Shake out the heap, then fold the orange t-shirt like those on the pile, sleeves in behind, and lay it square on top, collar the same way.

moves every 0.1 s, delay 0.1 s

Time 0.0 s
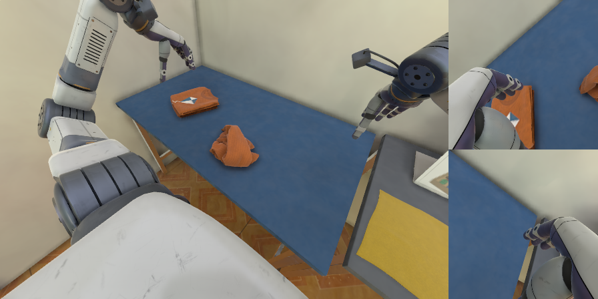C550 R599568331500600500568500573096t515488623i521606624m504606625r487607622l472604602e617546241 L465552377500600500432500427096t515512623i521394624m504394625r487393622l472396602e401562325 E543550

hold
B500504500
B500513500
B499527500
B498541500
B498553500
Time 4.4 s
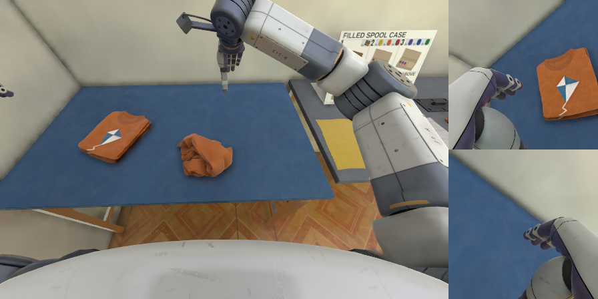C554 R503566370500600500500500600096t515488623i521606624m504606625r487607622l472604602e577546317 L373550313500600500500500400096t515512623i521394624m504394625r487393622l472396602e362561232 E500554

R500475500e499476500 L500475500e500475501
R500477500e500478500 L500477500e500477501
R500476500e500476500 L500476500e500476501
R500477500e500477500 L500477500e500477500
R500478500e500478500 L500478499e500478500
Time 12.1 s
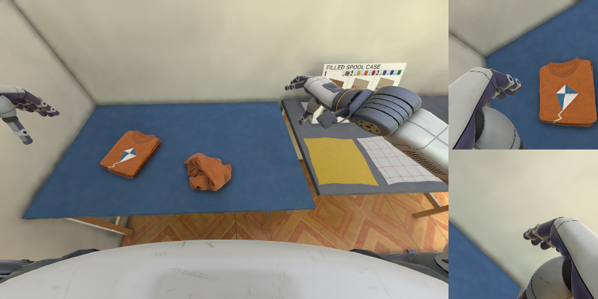C554 R559575348483587547470450581096t515488623i521606624m504606625r487607622l472604602e637569256 L380573323510599490519488403096t515512623i521394624m504394625r487393622l472396602e364568237 E500554

L521534516497494498500e505513512
L523534517497494498500e505512513
L526534517498494499500e506512516
L530534517498495500500e506512517
L533533516498496500500e507511519
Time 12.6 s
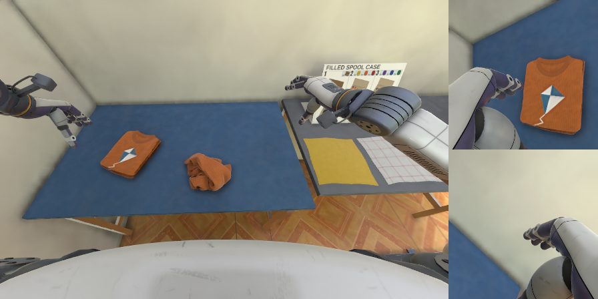C554 R559575348483587547470450581096t515488623i521606624m504606625r487607622l472604602e637569256 L391589331514598486528482406096t515512623i521394624m504394625r487393622l472396602e366574243 E500554

L535531516498496500500e507509520
L537530515499497500500e507508520
L538529514500498501500e507507521
L538528512501499502500e508506521
L539525510e508504521
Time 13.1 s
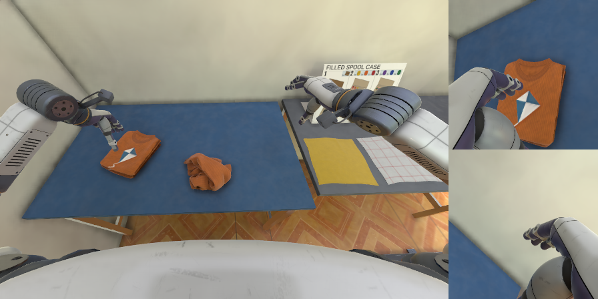C554 R559575348483587547470450581096t515488623i521606624m504606625r487607622l472604602e637569256 L409604338513598484533481408096t515512623i521394624m504394625r487393622l472396602e369578253 E500554

L539523508502500502500e508502521
L538521507503500502500e508500521
L537520506503501503500e508499522
L535518504503502503500e508497521
L533517502503502503500e507497520
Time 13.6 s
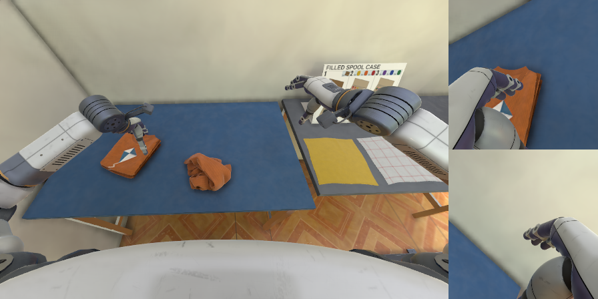C554 R559575348483587547470450581096t515488623i521606624m504606625r487607622l472604602e637569256 L427615342509599488534485407096t515512623i521394624m504394625r487393622l472396602e373579264 E500554

L530515501504502502500e507496518
L527514500504502502500e507495517
L525512499504503502500e506494516
L522511498503503502500e506494515
L519510498503502502500e506494514
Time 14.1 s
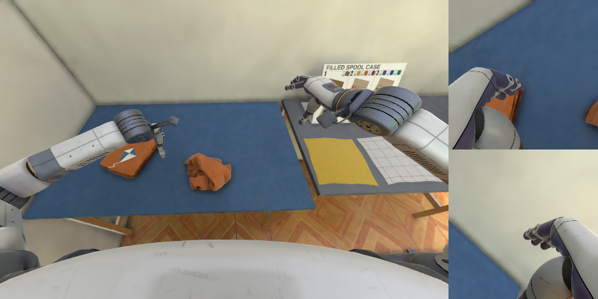C554 R559575348483587547470450581096t515488623i521606624m504606625r487607622l472604602e637569256 L441622342504600494530493405096t515512623i521394624m504394625r487393622l472396602e377577273 E500554

L516509498503502502500e505493512
L514508498503502502500e504494511
L511507497502502502500e504495510
L509505498502502501500e503495508
L507504498e503496506
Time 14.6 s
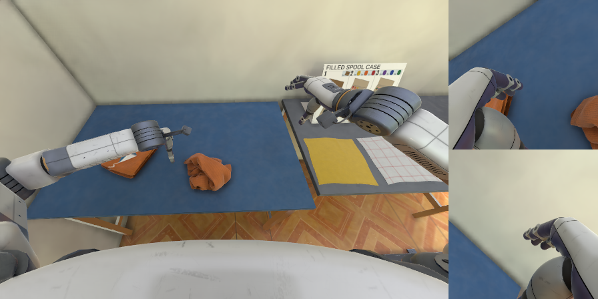C554 R559575348483587547470450581096t515488623i521606624m504606625r487607622l472604602e637569256 L448626341501600498527498404096t515512623i521394624m504394625r487393622l472396602e379574279 E500554

L505503499501501500500e502497504
L503502499e502498503
L502501499e501499502
L501500500501500500500
hold
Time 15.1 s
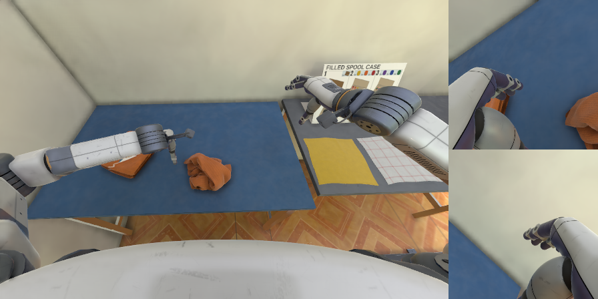C554 R559575348483587547470450581096t515488623i521606624m504606625r487607622l472604602e637569256 L450627341500600500526499403096t515512623i521394624m504394625r487393622l472396602e380573281 E500554

hold
hold
L500501502500504499500t500490501i500510501m500510500r500510500l500507504
L500502505500508498500t500492502i500504501m500502500r500506500l500504502
L501504507500511497500t500498501i500504501m500503500r500503500
L502506507500512496500t500497501i500501500m500501500r500503500l500502501
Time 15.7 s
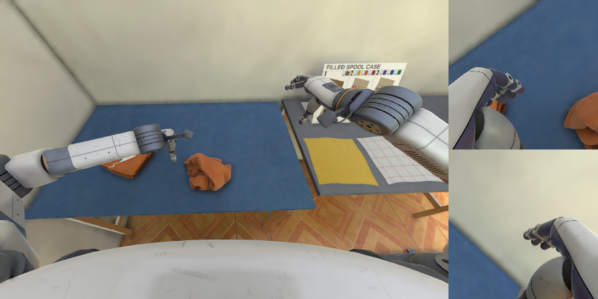C554 R559575348483587547470450581096t515488623i521606624m504606625r487607622l472604602e637569256 L450628342502600500519500402090t515505625i521400625m504399625r488400622l472401605e379572280 E500554

L503511507500514495500t500484501i500510501m500506500r500504500
L504515507500516494500t500496500i500503500m500504500
L506520507499517494500t500497500i500502500
L507524506499518494500t500487500i500507500m500506500
L508527504500518494500t500499500i500501500m500501500
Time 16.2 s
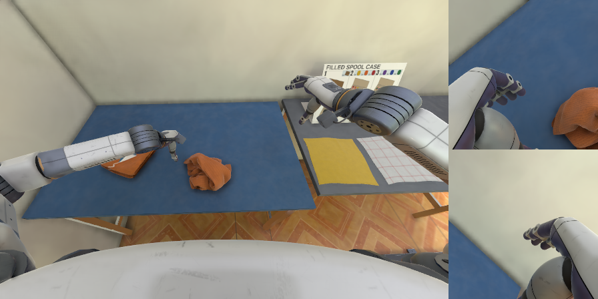C554 R559575348483587547470450581096t515488623i521606624m504606625r487607622l472604602e637569256 L453635346510599498493498400079t515498625i521406626m504403625r488403622l472403606e377572277 E500554

L507528503500517494500t500492500i500504500m500503500
L507529501500511496500t500512498i500494499m500498500e504506502
L508531500500505498500e508512504
L508533499t500510499e510516504
L507531500e510517503
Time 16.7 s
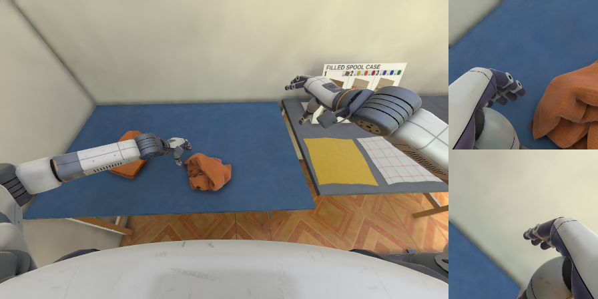C554 R559575348483586547470450581096t515488623i521606624m504606625r487607622l472604602e637569256 L457649347516599495474499404080t515500624i521405625m504404625r488403622l472403606e379575277 E500554

L504520500e507511502
L502508500e503505501
hold
hold
hold
hold
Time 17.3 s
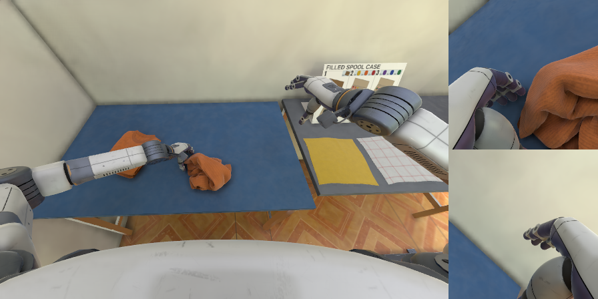C554 R559575348483587547470450581096t515488623i521606624m504606625r487607622l472604602e637569256 L458656346516599495474499404083t515502624i521404625m504404625r488403622l472403606e381580278 E500554

Lt500495500i500506500m500505500r500505500l500504502
hold
Li500506500m500505500r500505500l500504502
Lt500496500i500506500m500505500r500505500l501504501
Lt500496500i500506500m500505500r500505500l501504501
Lt500496500i500506500m500505500r500505500l500506501
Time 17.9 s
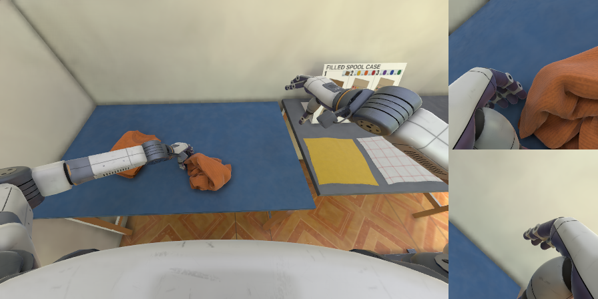C554 R559575348483587547470450581096t515488623i521606624m504606625r487607622l472604602e637569256 L458656346516599495474499403071t515497625i521412625m504410625r488409622l472409608e381580278 E500554

Lt500496500i500505500m500505500r500505500l499502500
Lt500496500i500505500m500505500r500505500l499500499
Lt500496500i500505500m500505500r500505500l499497498
Lt500496500i500505500m500505500r500505500l499497498
Lt500496500i500505500m500505500r500505500l499497498
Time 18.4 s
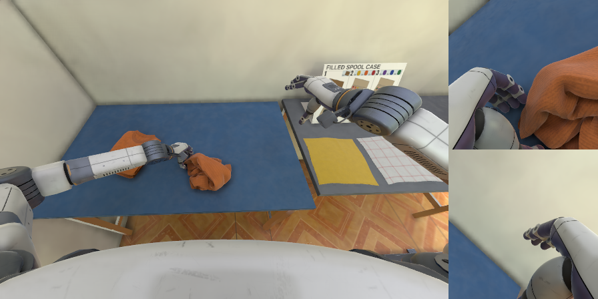C554 R559575348483587547470450581096t515488623i521606624m504606625r487607622l472604602e637569256 L458656346516599495474499403057t515491625i521420625m504418625r488417622l473418611e381580278 E500554

Lt500496500i500505500m500505500r500505500l499492498
Lt500496500i500505500m500505500r500505500
Lt500495500i500505500m500505500r500505500
Lt500495500i500505500m500505500r500505500
Lt500495500i500505500m500505500r500505500
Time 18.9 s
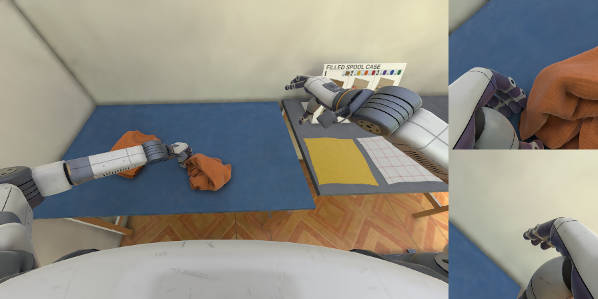C554 R559575348483587547470450581096t515488623i521606624m504606625r487607622l472604602e637569256 L458656346516599495474499403043t515485625i521428625m504426625r488425622l472410609e381580278 E500554

Lt500495500i500505500m500505500r500505500
Lt500495500i500505500m500505500r500505500
Lt500496500i500505500m500505500r500505500
Lt500496500i500505500m500505500r500505500
Lt500495500i500505500m500505500r500505500
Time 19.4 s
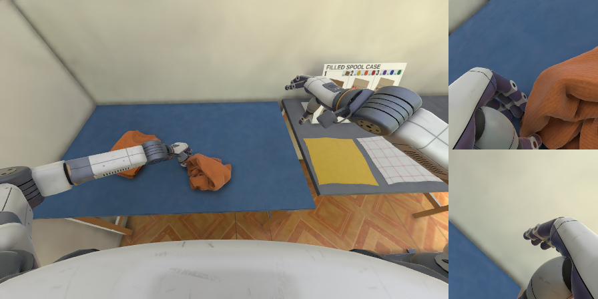C554 R559575348483587547470450581096t515488623i521606624m504606625r487607622l472604602e637569256 L458656346516599495474499403029t515478625i521435625m504433625r488433622l472410609e381580278 E500554

Lt500495500i500505500m500505500r500505500
Lt500495500i500505500m500505500r500505500
Lt500495500i500505500m500505500r500505500
Lt500495500i500505500m500506500r500505500
Lt499495500i500506500m500506500r500505500
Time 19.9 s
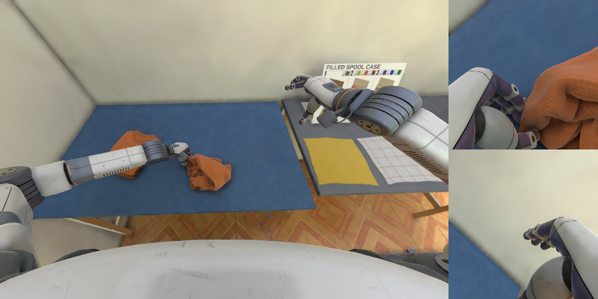C554 R559575348483587547470450581096t515488623i521606624m504606625r487607622l472604602e637569256 L458656346516599495474499403014t516471625i521443626m504441626r488440622l472410609e381580278 E500554

Lt499495500i500506500m500506500r500505500
Lt500495500i500506499m500506500r500505500
Lt500495500i500506499m500506500r500505500
Lt500494500m500505500r500505500
Lt500493499m500504499r500505500
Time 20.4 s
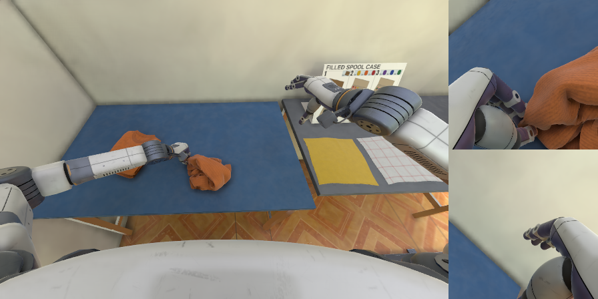C554 R559575348483587547470450581096t515488623i521606624m504606625r487607622l472604602e637569256 L458656346516599495474499403001t515466625i521449626m504450626r488448622l472410609e381580278 E500554

Lt501491497i500504498
Lt502478492i499512495m500507496
Lt504467485i498518492m501510495l500501500
Lt504463482i497519491m501510494
Ll500501500
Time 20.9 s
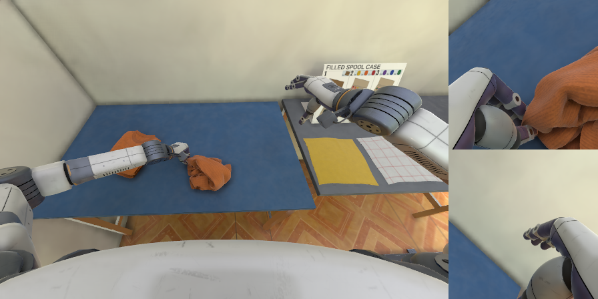C554 R559575348483587547470450581096t515488623i521606624m504606625r487607622l472604602e637569256 L458656346516599495474499403000t515465625i523452625m504454625r488453622l472410609e381580278 E500554

Ll500502501
Ll500503501
Lt504464483l500502501
Ll501500500
hold
Ll500499499
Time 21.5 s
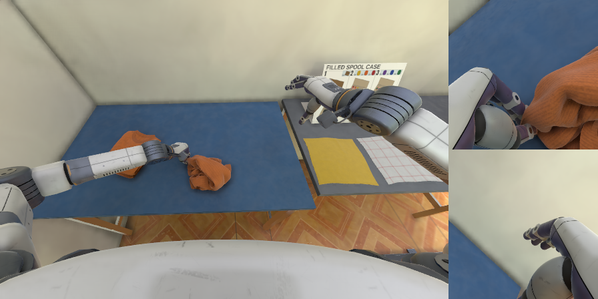C554 R559575348483587547470450581096t515488623i521606624m504606625r487607622l472604602e637569256 L458656346516599495474499403000t515464625i521451625m507453626r488453622l472413610e381580278 E500554

L501496500501500500500
L502489501502501499500
L502482502502501499500l500497499
L502477502503501499500
L503473501503502499500
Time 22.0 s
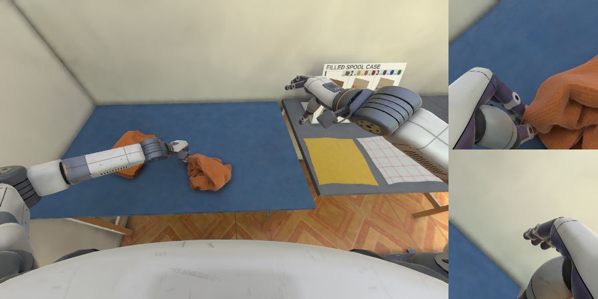C554 R559575348483587547470450581096t515488623i521606624m504606625r487607622l472604602e637569256 L459651347517599497473502404000t515464625i521450625m507453626r488453622l472414610e380579278 E500554

L504470502504502499500
L505466503504502499500
L505465502504502498500
L505464502504503498500i498520490e494484500
L504464502504503499500e494484500
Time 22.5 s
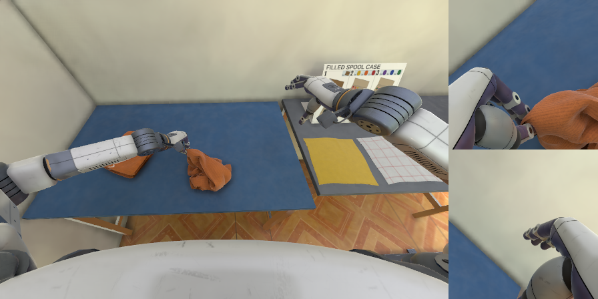C554 R559575348483587547470450581096t515488623i521606624m504606625r487607622l472604602e637569256 L461636348519598503470509405000t515464625i521450625m507453626r488453622l472413610e378574277 E500554

L504468502504502499500e496486501
L504471502504502499500
L503475502503502499500
L503478502503502499500
L502484501
